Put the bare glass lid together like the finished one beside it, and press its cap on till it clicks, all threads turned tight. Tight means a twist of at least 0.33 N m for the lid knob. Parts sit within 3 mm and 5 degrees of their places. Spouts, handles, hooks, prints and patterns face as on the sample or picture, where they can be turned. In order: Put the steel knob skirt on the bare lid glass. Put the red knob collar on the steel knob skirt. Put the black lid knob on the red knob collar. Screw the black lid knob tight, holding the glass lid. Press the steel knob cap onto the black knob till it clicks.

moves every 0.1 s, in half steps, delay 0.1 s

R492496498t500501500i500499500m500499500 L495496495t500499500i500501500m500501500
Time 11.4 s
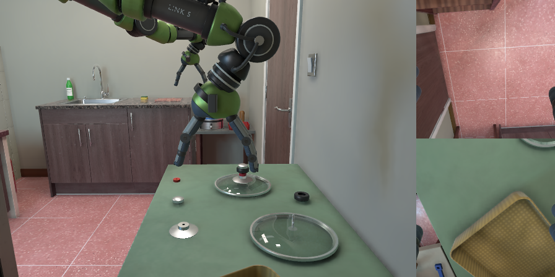C513 R502544392499600500598501482126t500425646i512574647m488574647e441450390 L478520625500600500402500518126t500575645i512426647m488426647e433458561

R498498500499502498500t500509500i500491500m500491500 L492508498502494499500t500491500i500509500m500509500
R507500504498504493500t500512500i500488500m500488500 L488524499507486496500t500488500i500512500m500512500
R517504508497508489500t500511499i500489499m500489499 L482546500510474492500t500489500i500511500m500511500
R524504512496510485500t500510499i500490499m500490499e485554511 L475564500515464489500t500489500i500511500m500511500
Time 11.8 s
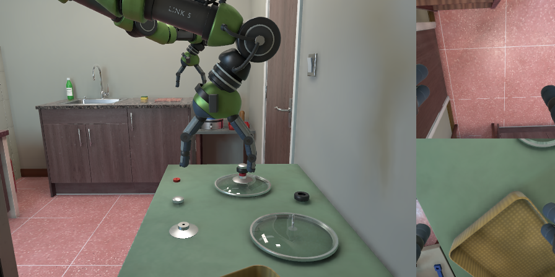C513 R504544393502600499598498480108t500437646i512562647m488562647e441452390 L478523625501600502401501512109t500564646i512438647m488438647e432460561

R527504515494512482500t500511500i500489500m500489500e480562514 L471574499515456489500t500489500i500511500m500511500
R528502519494514480500t500512500i500488500m500488500e482558516 L470580497517454488500t500489500i500511500m500511500
R530502522493516480500t500512500i500488500m500488500e490528516 L471580493517452488500t500489500i500511500m500511500
R531500524494518480500t500512500i500488500m500488500 L470580489515452487500t500489500i500511500m500511500
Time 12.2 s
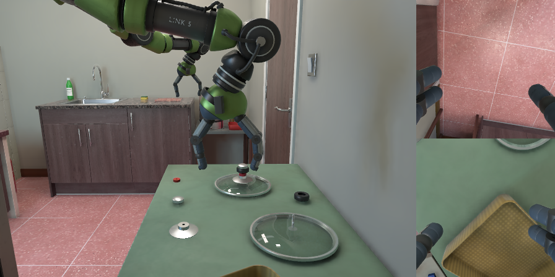C513 R509546395511599495596488473080t500451645i512548647m488548647e437460392 L474535626506599512401507489082t500550646i512451647m488451647e428469559

R532498528494520480500t500512500i500488500m500488500e494510517 L471576485515450487500t500489500i500511500m500511500
R528494529497522479500t500512500i500488500m500488500e488536518 L472576481513450487500t500489500i500511500m500511500
R523494532498522481500t500512500i500488500m500488500e473550516 L473572475512450486500t500489500i500512500m500512500
R517490533500524482500t500501500i500499500m500499500e473552516 L475570469512450486500t500488500i500512500m500512500
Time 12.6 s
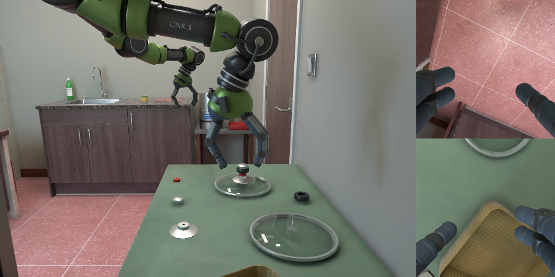C513 R515545400520597491590478463051t500465646i512534647m488534647e436465395 L470548624508597522408516464055t500537646i512464647m488464647e423479555

R512488536502524482500t500510498i500492499m500492499 L476566463510450486500t500495499i500503499m500503499
R508486537502524484500t500505500i500496500m500496500 L482564456508450485500t500484495i500512497m500512497
R503484540503524486500t500510498i500492499m500492499 L487558450504450483500t500496499i500503499m500503499
R500482543505526489500t500520494i500483496m500483496 L493552443503450480500t500487497i500511498m500511498
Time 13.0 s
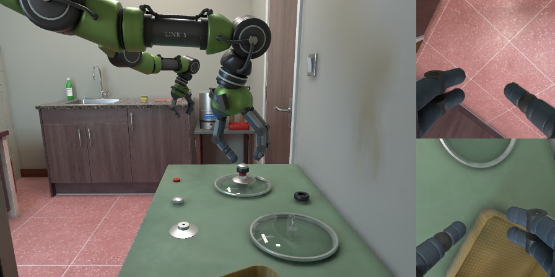C513 R518544406527595488583470452038t500473645i512528646m488528646e431473397 L468558618509596528423524442031t500523643i512475645m488475645e417489550

R494482544507526489500t500505499i500496499m500496499 L500544438501450480500t500503502i500498501m500498501
R489480545508528492500t500493502i500504501m500504501 L508534432499452477500t500505502i500498501m500498501
R482480547510526494500t500488504 L518522426497452477500
R478476548511526497500 L526510420496454474500
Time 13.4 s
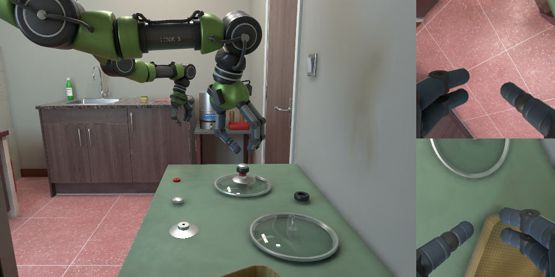C513 R517541413530595488573469439033t500475645i512525646m488525646e427479399 L469564609512594531444532424035t500526645i512475646m488475646e412498542

R472476549511526498500i500502501m500502501 L535494416494456472500
R467476550512526501500 L541480415493456469500
R463474551512526503500 L543462416493456469500
R459472552513526505500 L542446418491456469500
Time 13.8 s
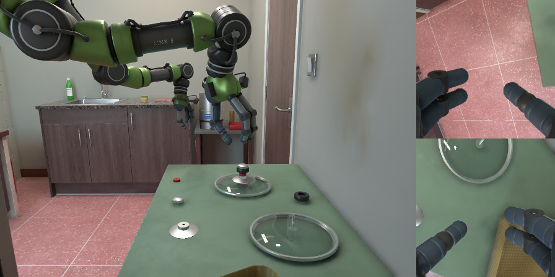C513 R513538421528595489564473428038t500472646i512527647m488527647e422484402 L475563596518593532470537412036t500527645i512474646m488474646e407504534

R453472550513526507500 L536432420491456471500
R449472551512524509500 L528422425490456473500
R445472550512524511500 L517416430491454477500
R443470550511524513500 L505414437490452481500
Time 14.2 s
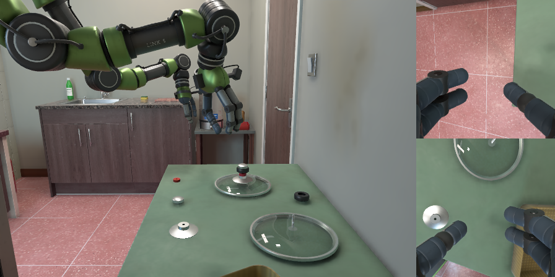C513 R506533429523597492554480418038t500472646i512527647m488527647e418489404 L481552584524591533497535406036t500527645i512474646m488474646e403509527

R439468547511524513500 L491416442489452485500
R437468547509522514500 L480418448487450487500
R436468542509522514500 L470422452486450488500
R434466542508520516500 L461428456485448492500
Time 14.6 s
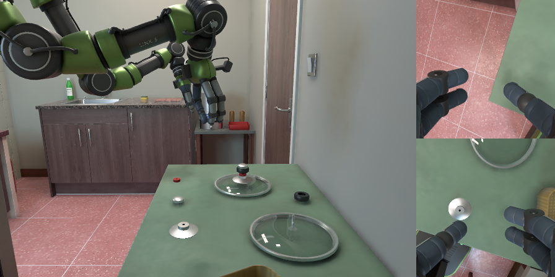C513 R497529437515599494545488411038t500472646i512527647m488527647e414493406 L479539576522592534525528407036t500527645i512474646m488474646e399512522

R433466539506522516500 L456432459487450495500
R431466537504522515500 L452438460484450496500
R432464535504522515500 L450442459484450498500
R430464533503522513500 L446446460484448498500
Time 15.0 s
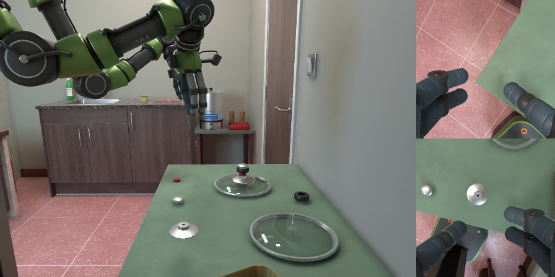C513 R486524443506600496535494406038t500472646i512527647m488527647e410496407 L473529570515594532550520416036t500527645i512474646m488474646e395513519

R431462529503524513500 L444450460484450500500
R430462526502526511500 L444452460482450500500
R430462524502528509500 L442456459482450500500
R433462523501528506500 L442456459482450500500
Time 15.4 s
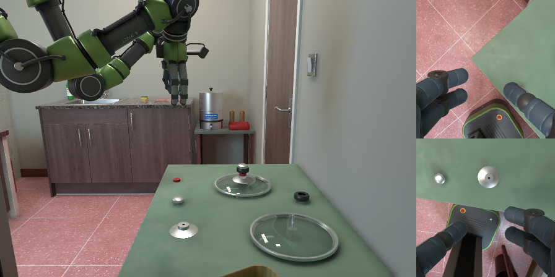C513 R476518448500600497522497402038t500472646i512527647m488527647e405499409 L464522563508596526571513431036t500527645i512474646m488474646e392515517

R435464521501528504500 L442458457480450499500
R440464518501528502500 L444460458480450499500
R445468514502528500500 L447462456478450499500
R452468511502526499500 L447464456477452501500
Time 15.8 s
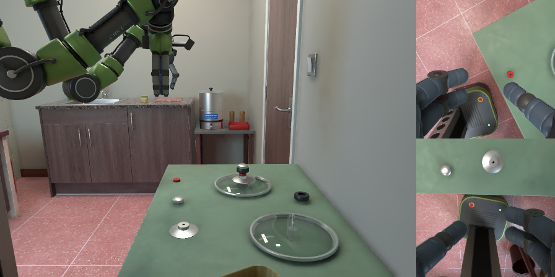C513 R466512452498600498507498400038t500472646i512527647m488527647e400502410 L455516557502599516587506451036t500527645i512474646m488474646e388516514

R457472508502524499500 L451466455478454499500
R463476508503520497500 L455468456480456499500
R468480505503518497500 L460472462482460500500
R474484504503516497500 L467476467484466500500
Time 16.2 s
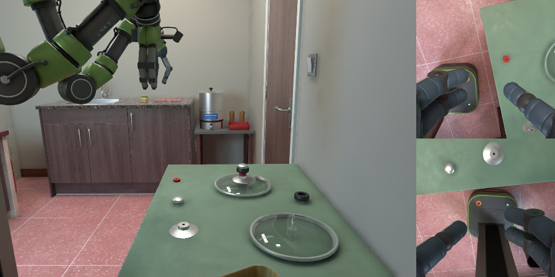C513 R461509453499600499495499400038t500472646i512527647m488527647e396505410 L448511550500600505596501473036t500527645i512474646m488474646e386517513

R481486502 L475482477488476499500
L485490486
hold
hold
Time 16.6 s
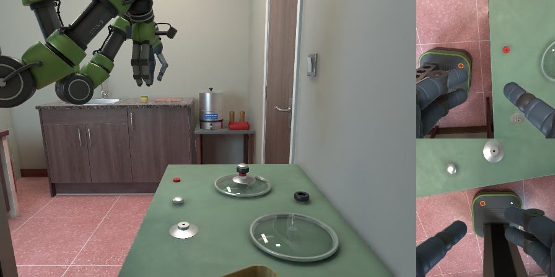C513 R459507454500600500490500400038t500472646i512527647m488527647e395506410 L446509547500600500599500483036t500527645i512474646m488474646e384517512

hold
L497498497
hold
R495498497 L495496497
L493496494
R495498497
hold
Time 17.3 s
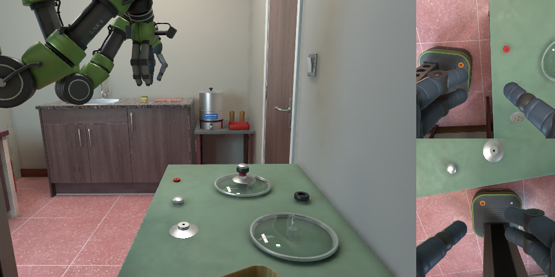C513 R458507453500600500490500400038t500472646i512527647m488527647e395506410 L445509547500600500599500483036t500527645i512474646m488474646e384517512

hold
hold
B502500500
B511498500
B525495500
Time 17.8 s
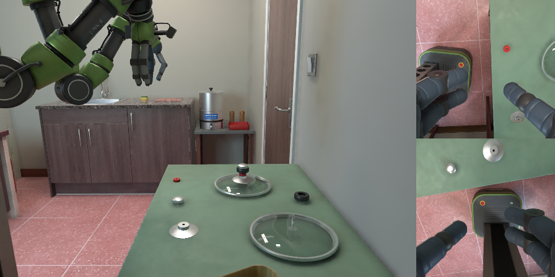C513 R458507453500600500490500400038t500472646i512527647m488527647e396506409 L445509547500600500599500483036t500527645i512474646m488474646e386517511

B537492500
B541491500
B536492500
B525495500
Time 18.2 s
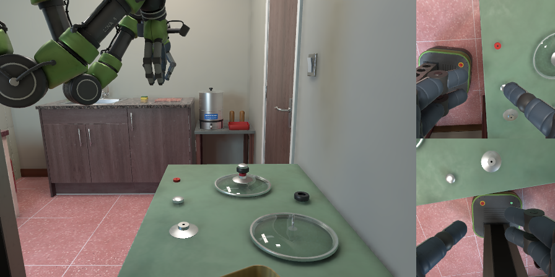C513 R473507447500600500490500400038t500472646i512527647m488527647e411506403 L459509541500600500599500483036t500527645i512474646m488474646e400517505

hold
hold
hold
hold
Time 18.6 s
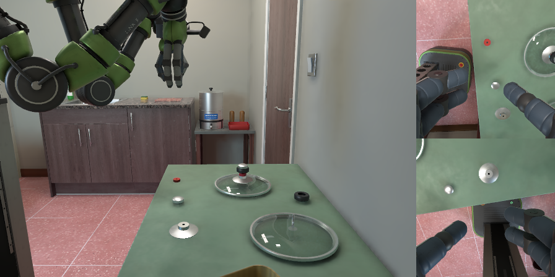C513 R476507446500600500490500400038t500472646i512527647m488527647e412506402 L463509539500600500599500483036t500527645i512474646m488474646e402517504

hold
hold
hold
hold
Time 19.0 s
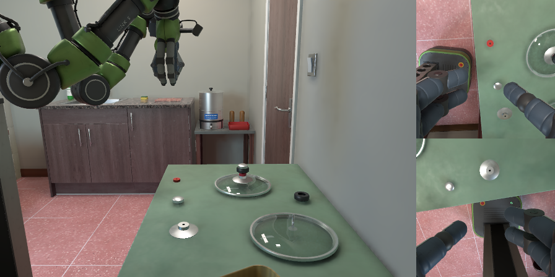C513 R476507446500600500490500400038t500472646i512527647m488527647e413506402 L463509539500600500599500483036t500527645i512474646m488474646e402517504

hold
L487496503
hold
hold
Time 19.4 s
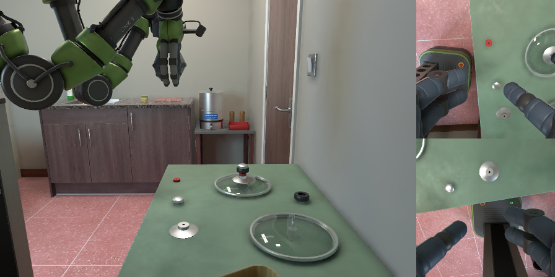C513 R476507446500600500490500400038t500472646i512527647m488527647e413506402 L463509540500600500599500483036t500527645i512474646m488474646e402517504

hold
R501500496
R499502498 L499500498
R494506499e500508500 L494506499e500508500
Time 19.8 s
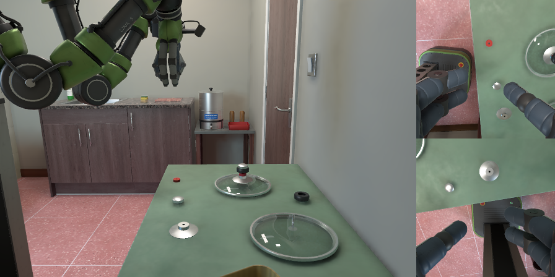C513 R477507446500600500490500400038t500472646i512527647m488527647e413506402 L463509540500600500599500483036t500527645i512474646m488474646e402517504

R494514501e500516500 L494514501e500518500
R494524499e502528500 L494526499e502528500
R497536497e502536500 L497534497e502538500
R499546498e502546500 L499544498e502546500
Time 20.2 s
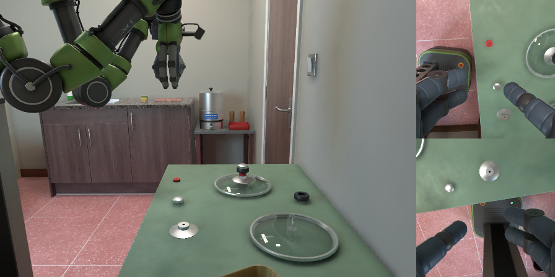C513 R476510446500600500490500400038t500472646i512527647m488527647e413509402 L463512540500600500599500483036t500527645i512474646m488474646e402521504

R499556498e500552500 L499554498e500552500
R499564498e498558500 L499562498e495558495
R496566499e496560499 L496566499e493560494
R496564499e498560500 L496564499e495560495
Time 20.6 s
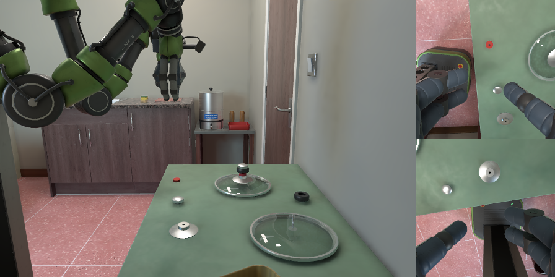C513 R476519446500600500490500400038t500472646i512527647m488527647e412518402 L463520540500600500599500483036t500527645i512474646m488474646e401529504

R496558499e500558500 L496560499e498558500
R499556498e502556500 L499556498e502558500
R499556498e502556500 L499556498e502558500
R499556498e502558500 L499556498e502558500
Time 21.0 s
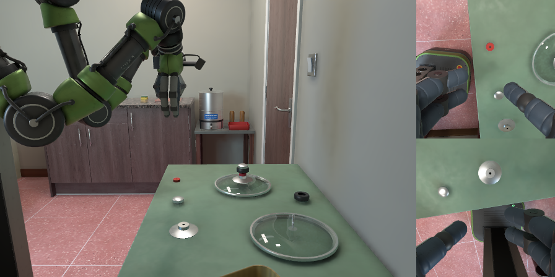C513 R476528446500600500490500400038t500472646i512527647m488527647e412527402 L463530540500600500599500483036t500527645i512474646m488474646e401538503

R499558498e500558500 L498558500e500558500
R497556497e502556500 L496556499e502558500
R496558499e500558500 L496556499e500558500
R496556499e502558500 L497554497e502558500
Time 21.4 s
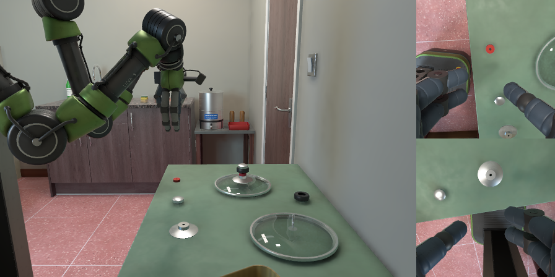C513 R476538446500600500490500400038t500472646i512527647m488527647e412536402 L463539540500600500599500483036t500527645i512474646m488474646e401547503

R498554500e502556500 L499554498e503558503
R499556498e502558500 L499556498e502558500
R499556498e502558500 L498556500e502558500
R497556497e502558500 L498556500e502558500
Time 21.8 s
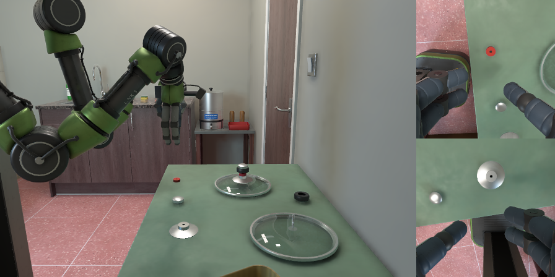C513 R476546446500600500490500400038t500472646i512527647m488527647e412545402 L463548540500600500599500483036t500527645i512474646m488474646e401556503

R496558499e500558500 L496556499e500558500
R496556499e502558500 L497556497e500558500
R498558500e500558500 L497558497e500558500
R499556498e502558500 L499556498e502558500
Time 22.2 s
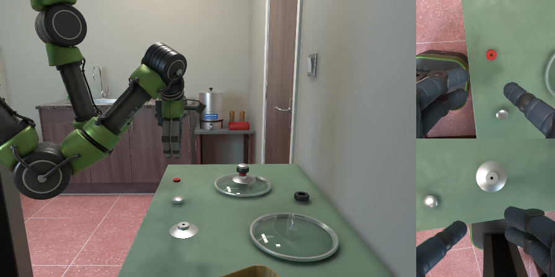C513 R476556446500600500490500400038t500472646i512527647m488527647e412554402 L463557540500600500599500483036t500527645i512474646m488474646e401566503

R499558498e502558500 L499558498e500558500
R499556498e502558500 L498554500e501558502
R498556500e502558500 L498556500e502558500
R498556500e502558500 L498554500e502558500
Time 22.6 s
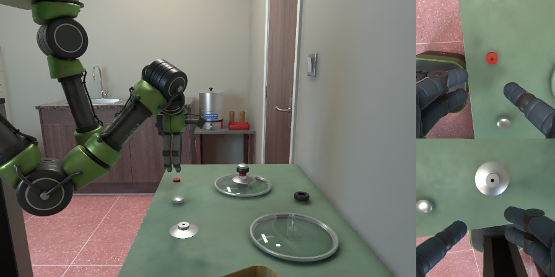C513 R476565446500600500490500400038t500472646i512527647m488527647e412563402 L463567540500600500599500483036t500527645i512474646m488474646e401575503

R496556499e502558500 L499556498e502558500
R497558497e500558500 L499558498e500558500
R497556497e502558500 L497556497e502558500
R499558498e500558500 L496558499e500558500
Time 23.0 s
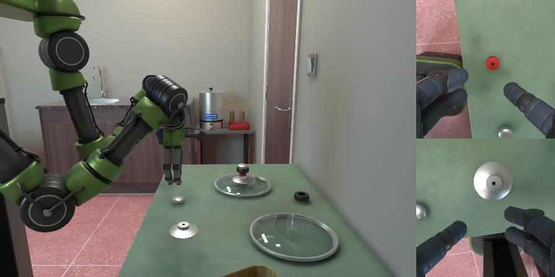C513 R476574446500600500490500400038t500472646i512527647m488527647e412572402 L463576540500600500599500483036t500527645i512474646m488474646e401584503

R499556498e502558500 L496554499e502558500
R498556500e502558500 L498556500e500558500
R498556500e502558500 L498556500e502558500
R498554500e502556500 L499554498e503558503
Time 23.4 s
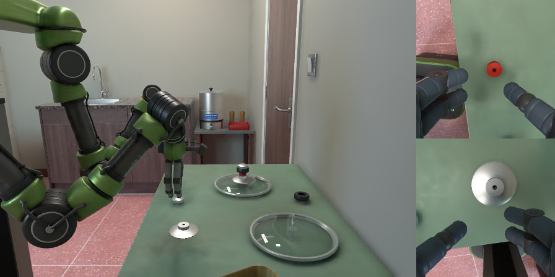C513 R476583446500600500490500400038t500472646i512527647m488527647e412582402 L463585540500600500599500483036t500527645i512474646m488474646e401593503

R498550500e504556501 L499550498e505556505
R499542498e508552502 L499540498e510554509
R499532498e506540501 L498532500e509542506
R497522497e504528501 L498522500e505528505
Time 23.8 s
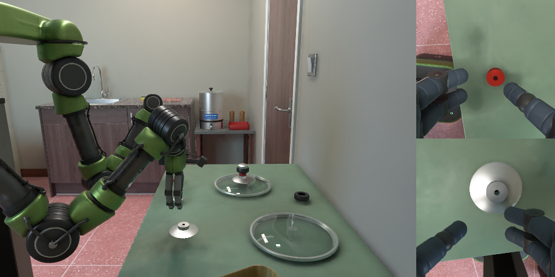C513 R476591446500600500490500400038t500472646i512527647m488527647e413590402 L463592540500600500599500483036t500527645i512474646m488474646e402601504

hold
hold
hold
hold
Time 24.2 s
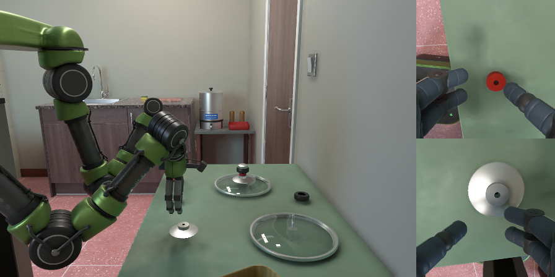C513 R476593446500600500490500400038t500472646i512527647m488527647e413591402 L463595540500600500599500483036t500527645i512474646m488474646e402603505

hold
R509500490500504500500
R517502479500506500500
R521518474500508500500
R518534476
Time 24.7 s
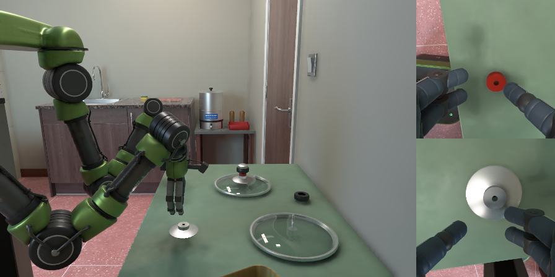C513 R478593444500600500488500401038t500472646i512527647m488527647e414591401 L463595540500600500599500483036t500527645i512474646m488474646e402603504

R512536482500504498500
hold
hold
hold
